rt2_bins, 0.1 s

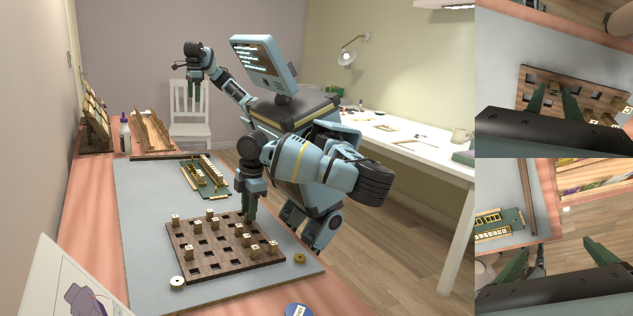R 365 -350 1258, 0 0 -100, 0 -100 0, 110. L 397 359 1041, 0 0 -100, -3 100 0, 33. Base. Camera 761 1087 1509, -38 -86 -35, -92 39 4

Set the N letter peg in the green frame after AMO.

0 128 128 128 128 128 128 0 128 128 127 128 128 128 178 128 128 128
